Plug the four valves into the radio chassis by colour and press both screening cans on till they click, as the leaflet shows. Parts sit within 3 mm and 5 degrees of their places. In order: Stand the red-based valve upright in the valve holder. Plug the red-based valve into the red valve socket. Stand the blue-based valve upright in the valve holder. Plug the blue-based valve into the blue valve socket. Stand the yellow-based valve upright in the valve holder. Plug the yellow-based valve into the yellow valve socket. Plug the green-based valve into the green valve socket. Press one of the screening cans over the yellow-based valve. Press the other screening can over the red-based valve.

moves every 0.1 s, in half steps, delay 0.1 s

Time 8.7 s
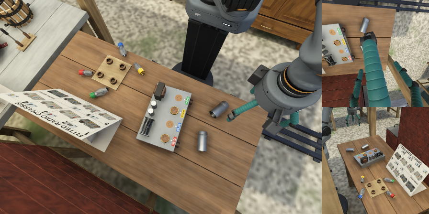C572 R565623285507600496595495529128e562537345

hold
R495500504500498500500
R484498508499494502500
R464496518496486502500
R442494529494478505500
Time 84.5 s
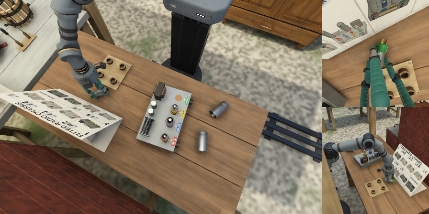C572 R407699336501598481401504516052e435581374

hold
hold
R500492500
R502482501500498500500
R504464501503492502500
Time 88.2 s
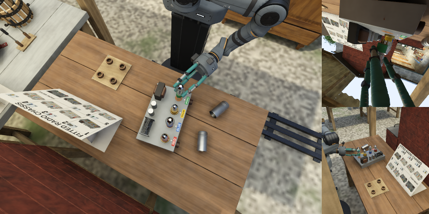C572 R513671327425514435542585470052e587605369

hold
R500500500
hold
hold
R498504499500498500500
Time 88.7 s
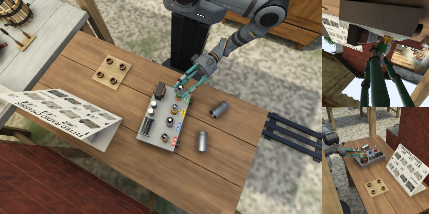C572 R513672327425514435543585470052e587605369

R498508499
R500512497499498502500
R501514496
R501514498
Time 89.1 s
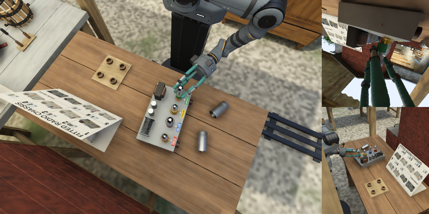C572 R513674326426513434542585470052e587607369

R500514500502500501500
R499512502
R500510500
R500510500
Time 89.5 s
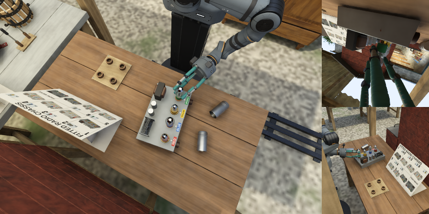C572 R513676326426512434542586469052e587611369

R500510500
hold
hold
hold
R500508500
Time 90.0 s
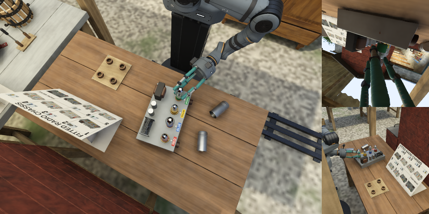C572 R513677326426513434542586470052e587612369

R500514500
R500522500
R498528499
R500528497507498498500
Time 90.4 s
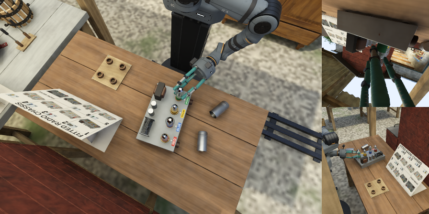C572 R513679326426510434541585467052e587615369

R500522497
R498500499500500500500
hold
hold
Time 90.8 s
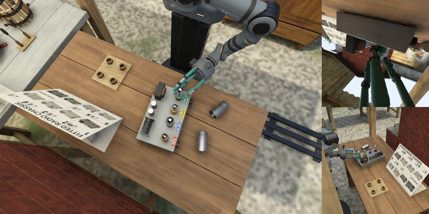C572 R513679326426510433541585467052e587615369

hold
hold
R498500499504500498500
R500498497507500498500
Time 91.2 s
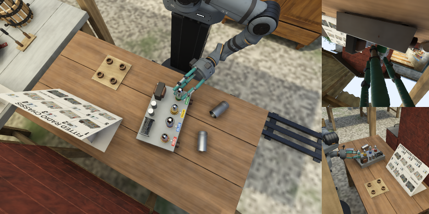C572 R513679326426511433542585468052e587615369

R500498500506502499500
hold
hold
R500498500500500500510
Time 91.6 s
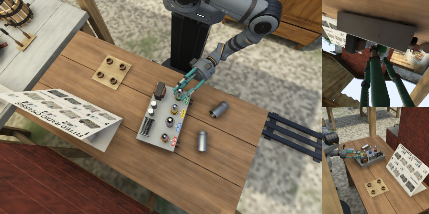C572 R513679326426513434542586470051e586613368

R500496500
hold
hold
hold
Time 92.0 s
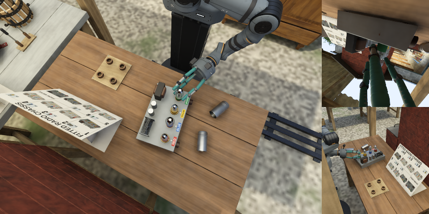C572 R513678326426513434542586470062e586612368

R505498504
R511494509
R521486516498502499500
R527480521498506493500
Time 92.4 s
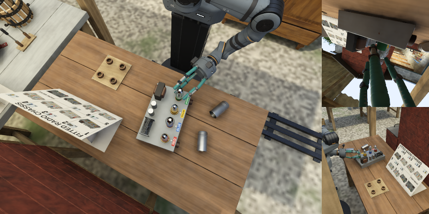C572 R515677328426513435542585469062e589611371

R535476517495514484500
R540472508491522476500
R539472492490530464500
R535478477487536455514
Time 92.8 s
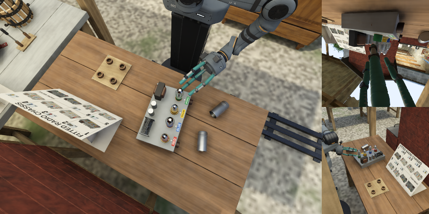C572 R522672330421522443550577460062e591600371

R530484460485540451500
R527488448485540448500
R524494443485538448500
R521498443486536449500
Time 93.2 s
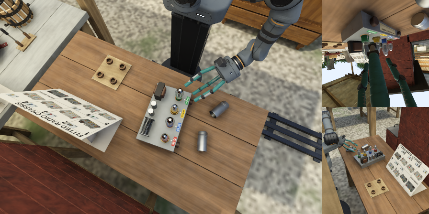C572 R530668321420548464559550437076e579577358

R521500440486536449500
R522502439486536449500
R520506437485536448500
R519510436485536448500
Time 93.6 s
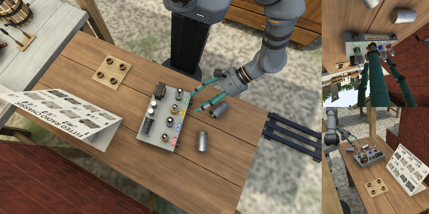C572 R534669308436573478552520417076e562566349

R520514435484538445500
R521518430484538445500
R520524432484538445500
R519530436486538446500
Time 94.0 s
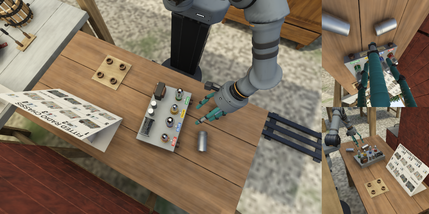C572 R539672293463591483527493404076e547562343

R515540444487538452500
R511548453488536456500
R508550466491528466500
R505546476495518476500
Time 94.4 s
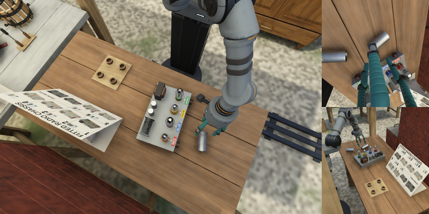C572 R542681280492598480492479402076e533568335

R505536491497508488500e482530494
R501522498
R500512503
R502506501501500498500
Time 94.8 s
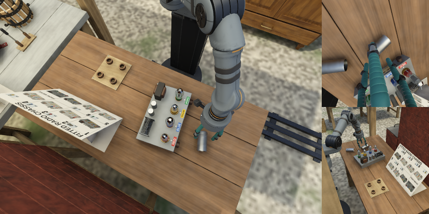C572 R542686278497598479487479403076e531573334

hold
hold
hold
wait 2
R500506497
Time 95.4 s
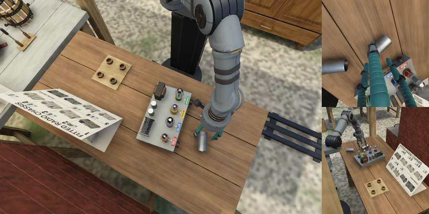C572 R542687278497598479487479403076e531573334

R499514494
R499526492
R499532489500502500500
R499538489
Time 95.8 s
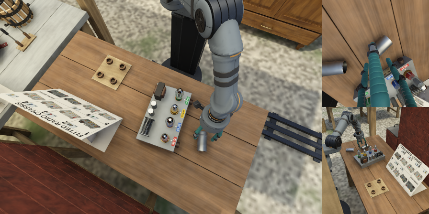C572 R542691277497598480487480403076e531578332

R500536490
R499528492
R498516496498500499470
R498508499
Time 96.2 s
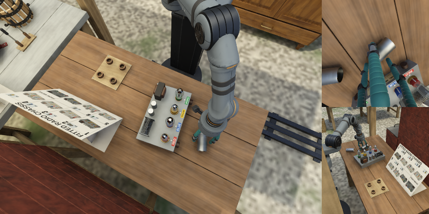C572 R542698275497598480486480403076e532583329

R500504500
hold
hold
hold
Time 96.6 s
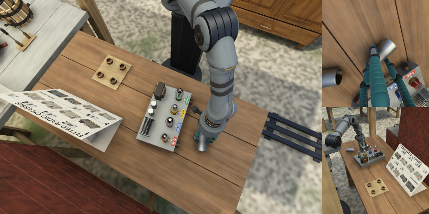C572 R542699275497598479486479403058e532584329

hold
hold
hold
R500492500
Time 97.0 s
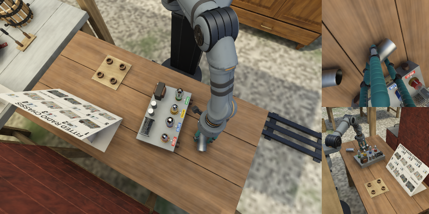C572 R542699275498598479486479403057e532584329

R500482500502498501500
R499468502501492506500
R499456502500484510500
R495444504500470520500
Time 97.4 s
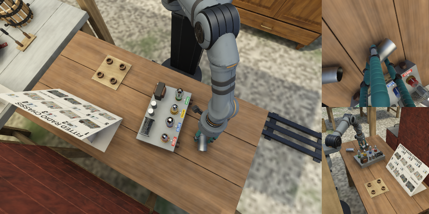C572 R541694275496598479491479403057e532578331

R490436507502458530500
R486436512502446540500
R481436515505438546500
R477440520505440552500
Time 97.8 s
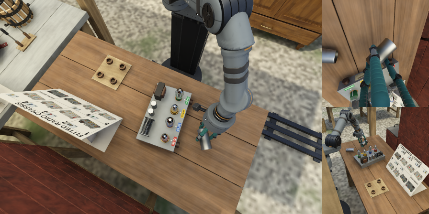C572 R539682277484596477523481405057e536571335

R476442522504442554500
R473446525504442554500
R469448527505444556500
R467450527505448559500
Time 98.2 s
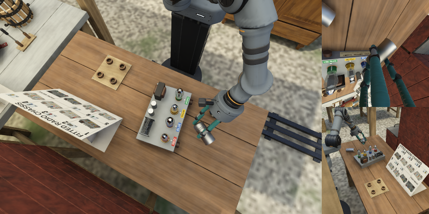C572 R534669281462586467566501425057e542563342

R467450527505448559500
R467454530505448559500
R466456534504450561500
R465458536503450562500
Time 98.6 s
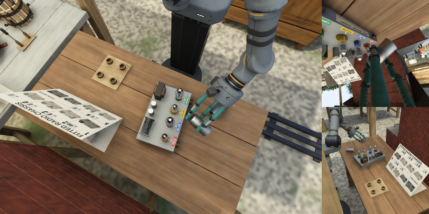C572 R527659288445567451583536457057e548559350

R466460534504452561500
R463462535505452562500
R464466538505454562500
R462472539504452564500
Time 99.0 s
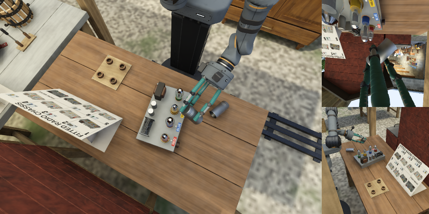C572 R519650295442543431568572488057e552560356

R464478540505454559500
R466492537507456556500
R469506534510458553500
R478520526510466540500
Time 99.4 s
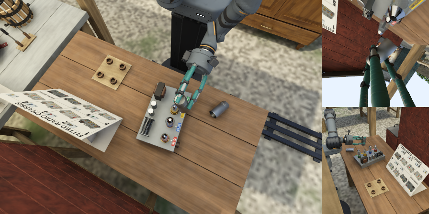C572 R512645304456524414531595510057e556570360

R487530517508478526500e432530539
R493526510505488514500e430510542
R497514508e463504522
R502508501e483498509
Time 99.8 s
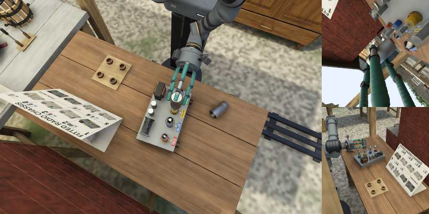C572 R508650308467519408506598518057e548579364

R504506495e487498507
Re493498502
hold
R499500502
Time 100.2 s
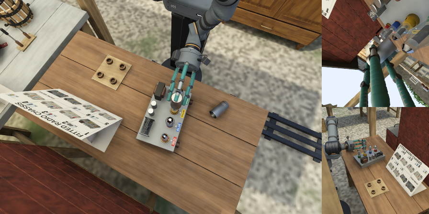C572 R508651308468520407507598519057e545579366

hold
hold
hold
R498506499496500502500
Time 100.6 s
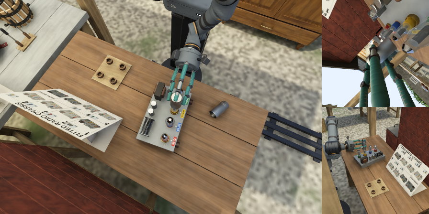C572 R508651308468520407506598519057e545579366

R497514498495500504500
R497528498495500504500
R498544499496500502500
R500556500
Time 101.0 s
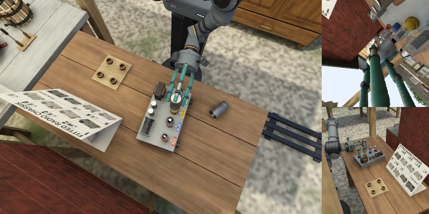C572 R507655307467516407504599516057e547589364

R501562498
R501562498
R500554500
R499540502e495534504
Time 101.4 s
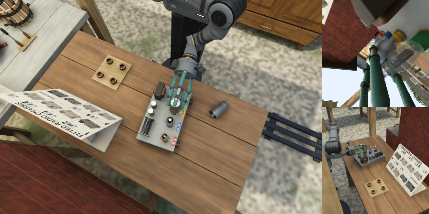C572 R507668307467515407504599515057e548603363

R500528500
R500516500
R500510500
R500506500
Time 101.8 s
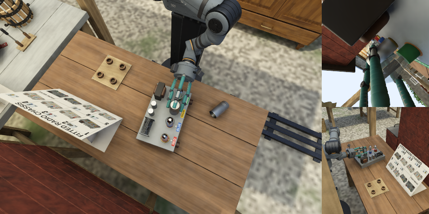C572 R507674307468516407504599515057e548606363

hold
hold
R500506500
R500512500
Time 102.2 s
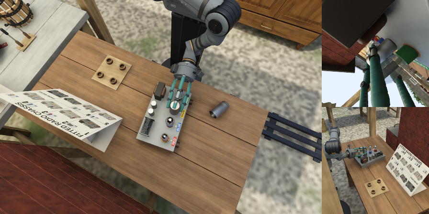C572 R507675307467516407504599515057e548607363

R500518500
R498526499
R500528497
hold
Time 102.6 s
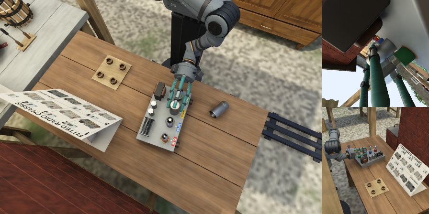C572 R508675308467512406504599511057e548611363

hold
R498504496500500500500
hold
hold
hold
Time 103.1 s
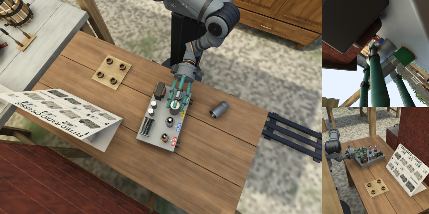C572 R508675308467512406504599511057e549611364

hold
R498500493507500498500
R496496492510498497500
hold
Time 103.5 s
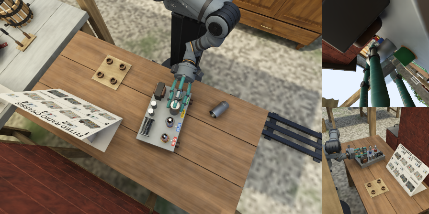C572 R508675307467516407505599515057e548607363

R498496493500500500500
hold
hold
R496496495497502500514
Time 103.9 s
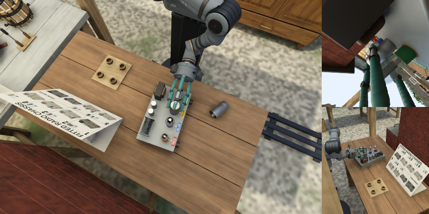C572 R508675307468517407505598516057e548607363

hold
hold
R500500497500500500500
hold
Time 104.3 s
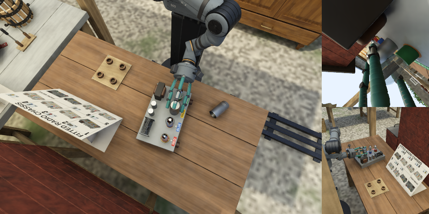C572 R507674306467516407505599516068e547607362

hold
hold
hold
R502494507
R503486512
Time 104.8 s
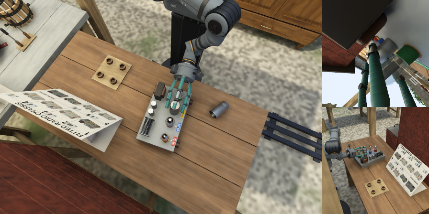C572 R507674307467516407505599516071e548606363

R507474520
R509462527
R511448529
R507436523
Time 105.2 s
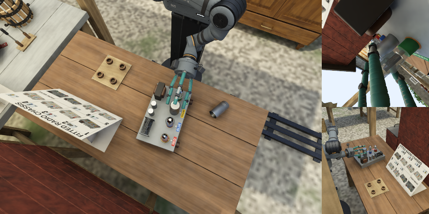C572 R509668312468517407505599516071e553599368

R503426512
R500422503e490416513
R500438500e483430512
R497458500
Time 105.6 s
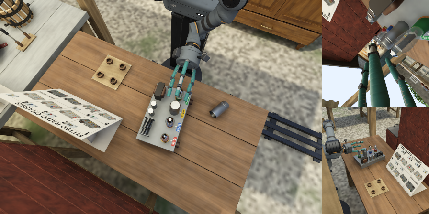C572 R510654314468517407506598516071e553586371

R500480500
hold
hold
hold
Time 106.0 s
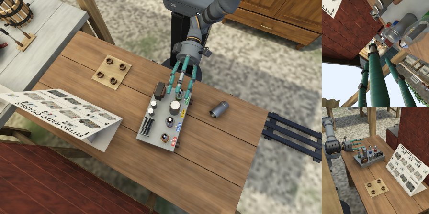C572 R510648314467517407506599516071e551580372

hold
R500500500 B500505500
B500515500
B500526500
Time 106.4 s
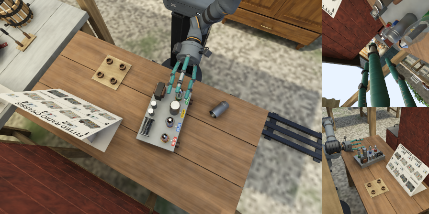C572 R510648314467516407506599515071e553580371

B500536501
B500545501
B500552500
B500558500
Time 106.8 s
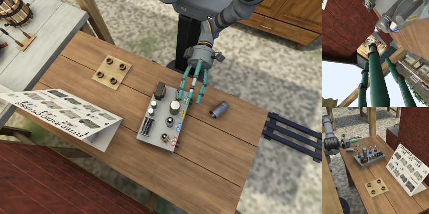C572 R523648307468516407505599516071e565580365

B500563501
B500566501
B500567500
B501566500
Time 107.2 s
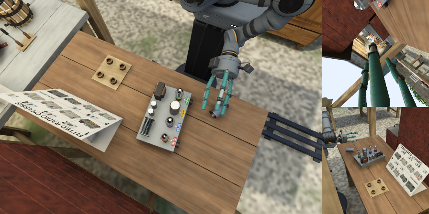C572 R548648295468516407505599516071e589580353

B501564501
B500561501
B500554500
B500548500
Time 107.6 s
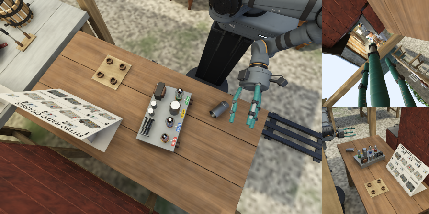C572 R576648280468517407505599516071e619580338

B500540501
B500530501
B500520500
B500510500
